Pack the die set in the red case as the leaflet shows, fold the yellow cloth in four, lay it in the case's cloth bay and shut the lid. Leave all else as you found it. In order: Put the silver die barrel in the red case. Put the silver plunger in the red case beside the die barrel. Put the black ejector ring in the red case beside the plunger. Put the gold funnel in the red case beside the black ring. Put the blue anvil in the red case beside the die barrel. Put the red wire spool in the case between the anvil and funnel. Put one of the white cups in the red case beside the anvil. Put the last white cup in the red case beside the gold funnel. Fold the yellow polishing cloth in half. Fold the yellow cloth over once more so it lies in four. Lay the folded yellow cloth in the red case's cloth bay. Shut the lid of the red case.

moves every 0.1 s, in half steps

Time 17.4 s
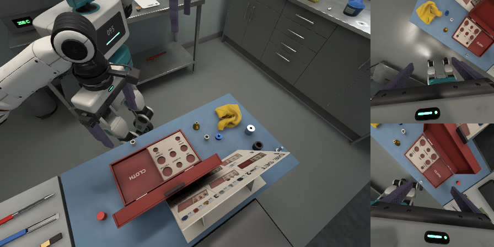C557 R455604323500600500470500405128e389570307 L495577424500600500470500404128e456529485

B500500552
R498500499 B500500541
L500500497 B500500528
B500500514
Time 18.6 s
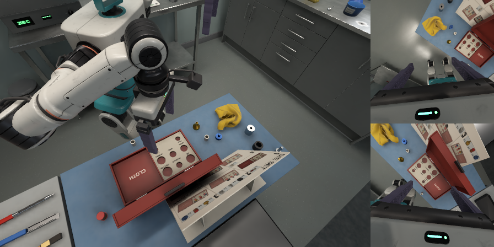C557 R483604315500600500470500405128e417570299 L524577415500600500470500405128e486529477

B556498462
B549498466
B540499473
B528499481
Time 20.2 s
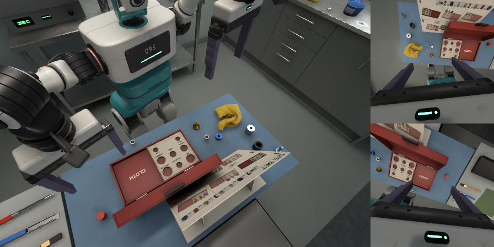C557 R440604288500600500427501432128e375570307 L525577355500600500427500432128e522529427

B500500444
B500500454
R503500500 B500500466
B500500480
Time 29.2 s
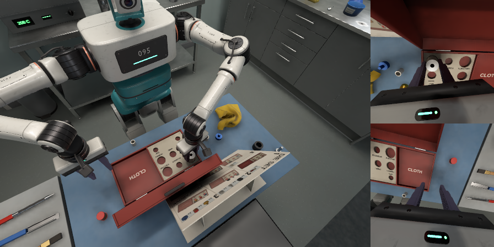C557 R423653301500600500417500444050e350586319 L507681329500600500425500434039e544585387

L500508500
L500508500
L500508500
L500504500
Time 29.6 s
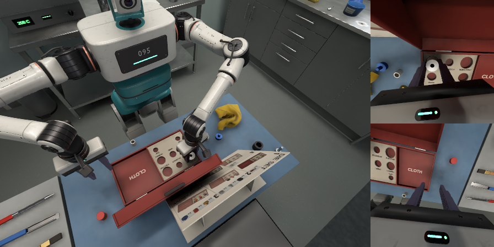C557 R423653301500600500417500444050e350586319 L507683329500600500425500434039e544587387

L500500500
hold
hold
L500502500500500500510
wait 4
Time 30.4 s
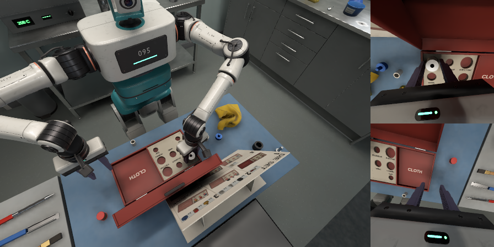C557 R423653302500600500417500444050e350586319 L507683329500600500425500434049e544587387

hold
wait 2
L500488500
L500470500
L509450502
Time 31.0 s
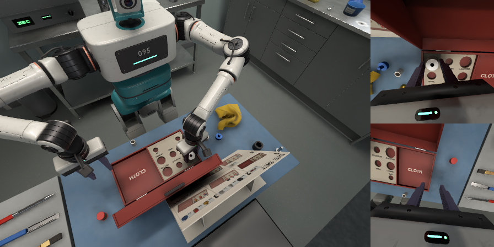C557 R423653301500600500417500444050e350586319 L507681329500600500425500434049e544585387

L519434506
L543440511498500499500
L574464519495496496500e537468543
L594488523492494493489
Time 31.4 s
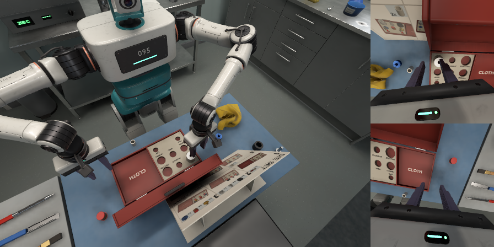C557 R423653301500600500417500444050e350586319 L516669331502600498425500433049e551578395

L602500525494496492500
L605504525495496493500
L605502525495494493500
L605502525494494492500
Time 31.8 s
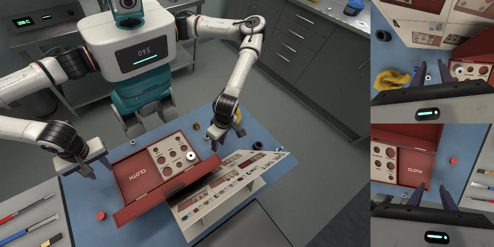C557 R423653302500600500417500444050e350586319 L536669336506600493427500431038e561577407

L604504527494496492500e531498556
L604504527494496492500e527498555
L605504525494494492500e524504552
L605504522494494492500e520508547
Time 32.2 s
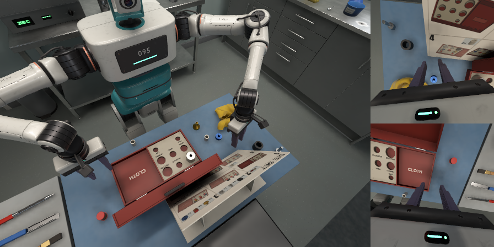C557 R423653302500600500417500444050e350586319 L562670342513598488431500428038e567578420

L608502519492494491500
L609502512492494491500
L608504504494496492500
L606504494495496493500
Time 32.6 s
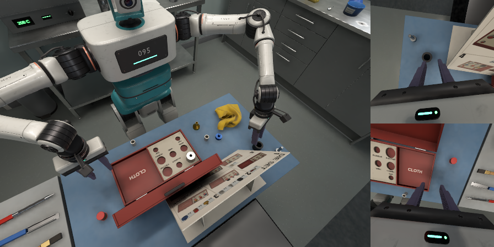C557 R423653302500600500417500444050e350586319 L586671345519597483433500426038e570581427

L608502485494496492500
L605502480492496493500
L603502476492494493500
L582506478494496492500
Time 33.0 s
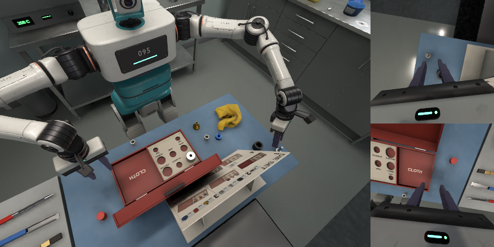C557 R423653302500600500417500444050e350586319 L610671341524595480436500423038e570587423

L550514485495498493500
L523516491
L510510495
L503504497
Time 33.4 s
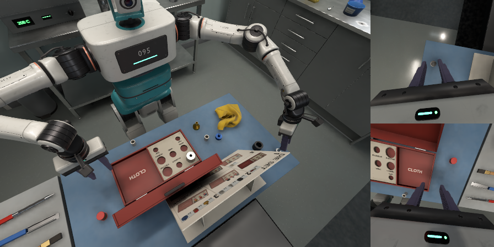C557 R423653302500600500417500444050e350586319 L617674339526594478437500423038e569591419

L498502499
hold
hold
L500510500
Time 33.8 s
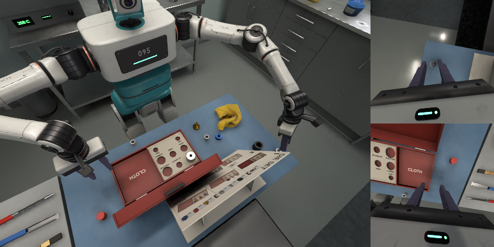C557 R423653302500600500417500444050e350586319 L617674339527594478437500423038e569591419

L498522499
L498532496
L501536496
L500534497
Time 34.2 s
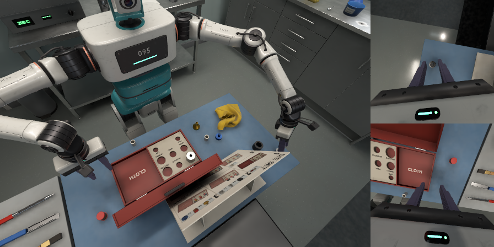C557 R423653302500600500417500444050e350586319 L617681339526594478437500423038e568594418

L498526499
L498514499
hold
hold
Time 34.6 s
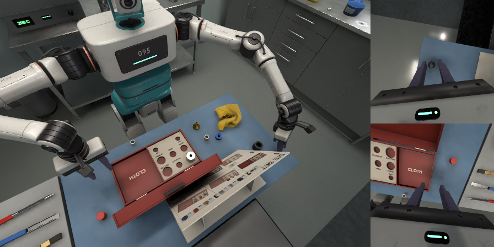C557 R423653302500600500417500444050e350586319 L617684338527594478437500423038e568596417

L500500500500500500462
hold
hold
hold
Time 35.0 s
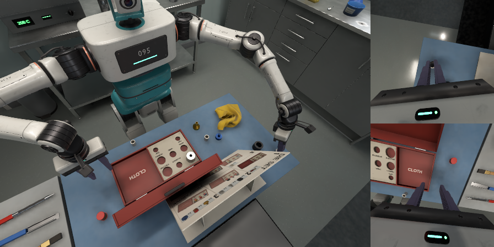C557 R423653302500600500417500444050e350586319 L617684338527594478437500423012e568596417

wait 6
L500496500
L500480500
L500458500e502472507
L497438500e504462511
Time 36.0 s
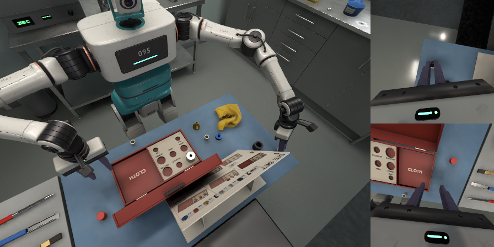C557 R423653302500600500417500444050e350586319 L617680338527594478437500423012e568593418

L489428504e506456518
L467436511
L440452520
L415474525
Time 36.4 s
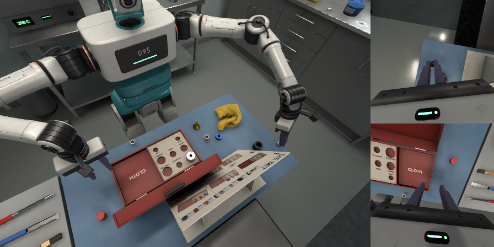C557 R423653301500600500417500444050e350586319 L612668340527594478437500423012e570583425

L401492528
L394500527
L393502523
L392502515e494478500
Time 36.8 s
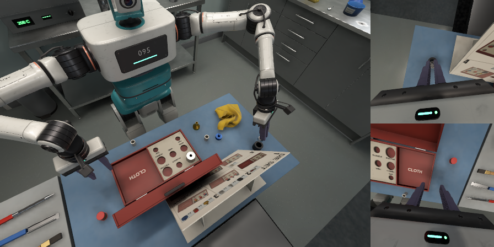C557 R423653302500600500417500444050e350586319 L587665346527594478437500423012e571578432

L393502505
L392500494
L392502484
L395502475
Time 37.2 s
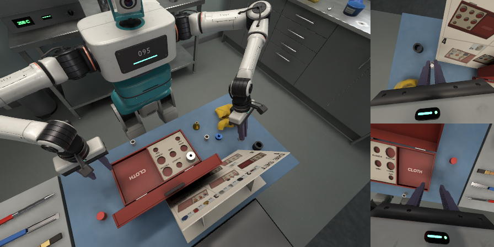C557 R423653302500600500417500444050e350586319 L563666345527594478437500422012e568574426

L396502468e469488428
L397502463e463486426
L398502462
L399502460
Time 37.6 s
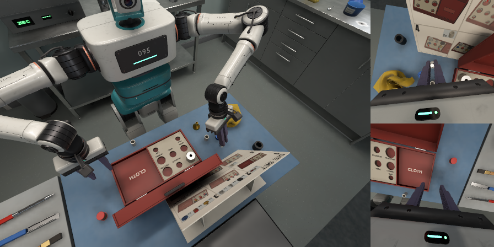C557 R423653301500600500417500444050e350586319 L540666338527594478437500422012e560572409

L399502460
L399502460
L399500460
L399500460
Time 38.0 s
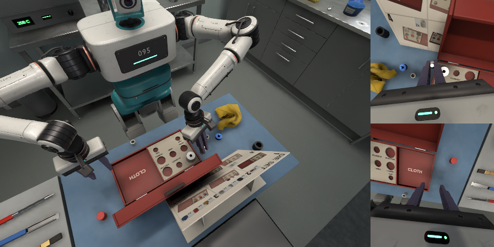C557 R423653302500600500417500444050e350586319 L518667329527594479437500422012e548574393

L402502463e429506441
L413506467e433508450
L426512473e442514460
L448524481
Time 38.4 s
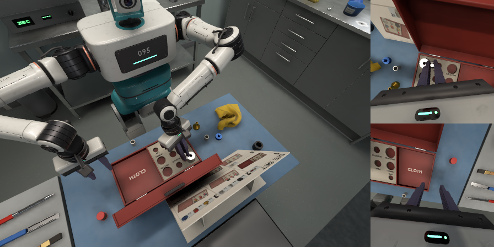C557 R423653301500600500417500444050e350586319 L500668322527594479437501422012e533576382

L468536485
L484538491
L494534498
L499522502
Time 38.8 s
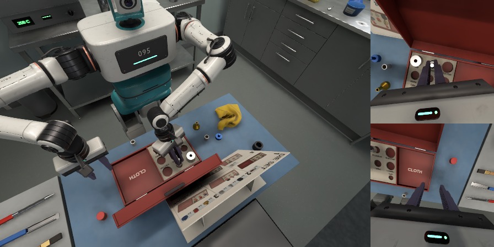C557 R423653301500600500417500444050e350586319 L494675320527594479437500422012e528581378

L500510500
hold
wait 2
L500500500
L502502501
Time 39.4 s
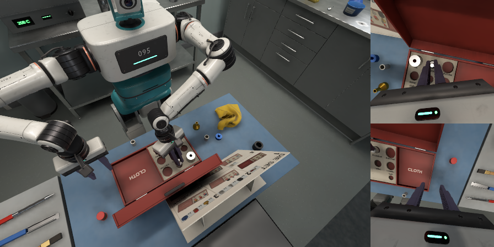C557 R423653302500600500417500444050e350586319 L494678320527594478437500423012e528582378

L502504501
L502508501
L500510500
L500510500
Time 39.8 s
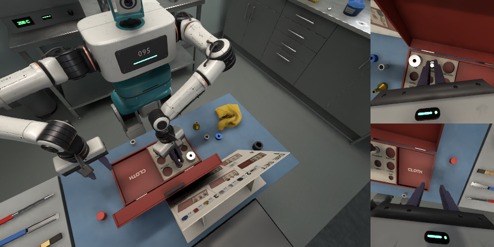C557 R423653302500600500417500444050e350586319 L494679320526594478437500423012e528583378

L500508500
L499510502
L499512502
L499510502
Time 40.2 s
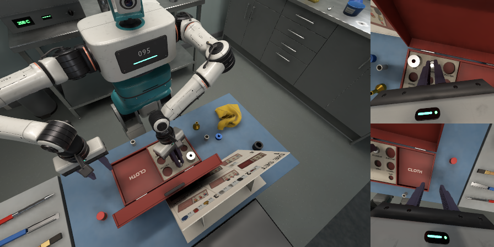C557 R423653301500600500417500444050e350586319 L494682320527594478437500423012e528584378

L499508502
hold
hold
L497502500502500501510
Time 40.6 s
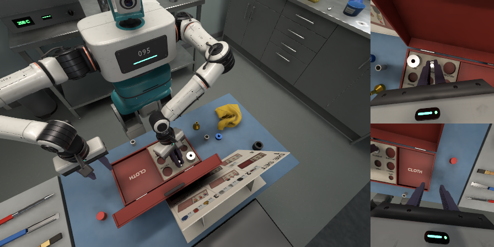C557 R423653302500600500417500444050e350586319 L494682320527594478437500423012e528585378

hold
hold
hold
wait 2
L502496501
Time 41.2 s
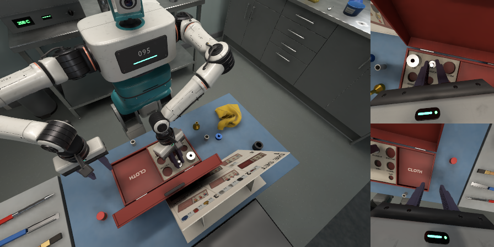C557 R423653302500600500417500444050e350586319 L494683320526594479437500423022e528585377

L502482501
L505464504
L522452514
L543450527500502500540
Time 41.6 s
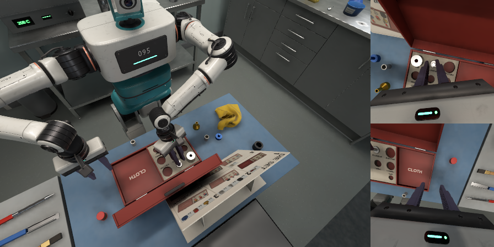C557 R423653301500600500417500444050e350586319 L496676322526594478437500423022e531580380

L564470542503504503540
L579494552505504504540
L585504555505504504540
L583506556505504504540
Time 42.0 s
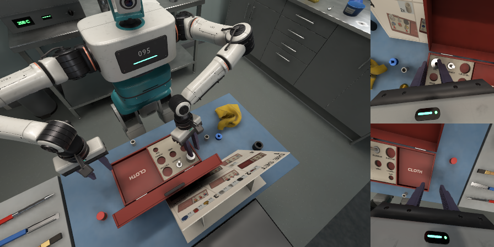C557 R423653302500600500417500444050e350586319 L512672332523595479434500425045e547576392

L583506556504504501524e562486569
L583506556504504501500
L586504556505504504500
L586506556505504504500
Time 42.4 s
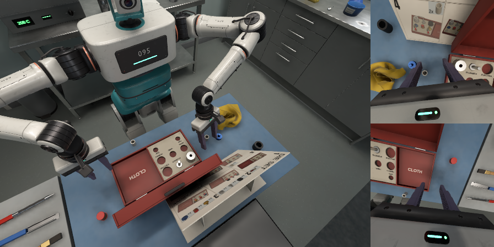C557 R423653301500600500417500444050e350586319 L531673345520596481431500427069e561575409

L587506552503504503500
L590506546504504501500
L592504534506504502500
L596504520505504504500e524526563
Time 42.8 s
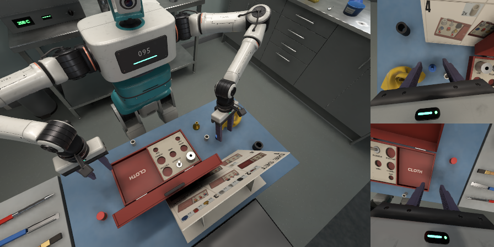C557 R423653302500600500417500444050e350586319 L548674354517597483429500429069e569577427

L600506504503504503500
L600506491504506501500
L598504476504506501500
L595502466503504503500
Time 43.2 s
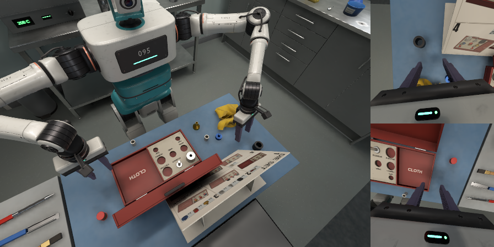C557 R423653302500600500417500444050e350586319 L573676353514598485426500433069e572582432

L590502464503504503500
L583504466502504501500
L559512474
L533518486501502498500
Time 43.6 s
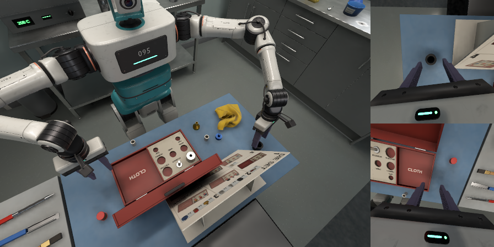C557 R423653301500600500417500444050e350586319 L590677346511598487425499434069e571587425

L512514495
L503508497
hold
hold
